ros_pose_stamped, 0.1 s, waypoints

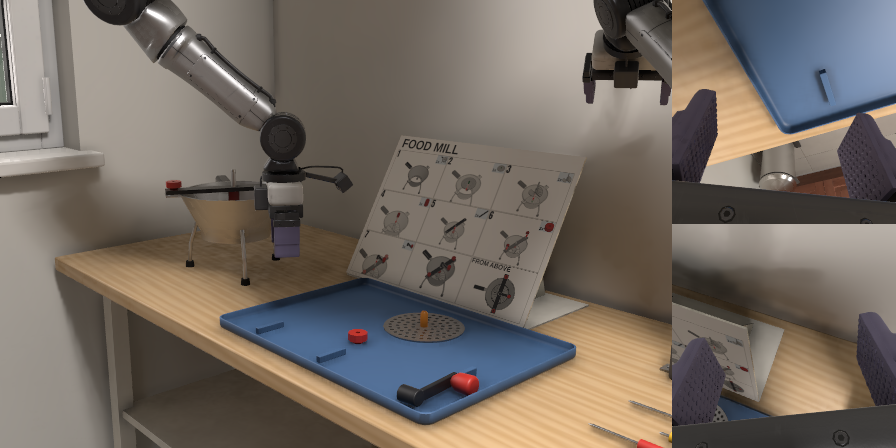R 385 -132 377, 72 -1 -70, -1 -100 0, 94. L 222 369 132, 0 0 -100, -87 -49 0, 86. Base. Camera -881 -168 447, 90 37 -23, 37 -93 0
right_pose: {position: {x: 0.3852, y: -0.1318, z: 0.3769}, orientation: {x: 0.921, y: -0.003, z: 0.390, w: 0.003}}
right_gripper: {position: 0.0940}
left_pose: {position: {x: 0.2218, y: 0.3685, z: 0.1318}, orientation: {x: -0.864, y: 0.504, z: 0.001, w: 0.000}}
left_gripper: {position: 0.0860}
base: {forward: 0.0000, left: 0.0000, turn_left: 0.000}

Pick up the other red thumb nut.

right_pose: {position: {x: 0.3854, y: -0.1320, z: 0.3764}, orientation: {x: 0.922, y: -0.005, z: 0.387, w: 0.001}}
left_pose: {position: {x: 0.1901, y: 0.3036, z: 0.1021}, orientation: {x: -0.897, y: 0.441, z: 0.001, w: 0.001}}
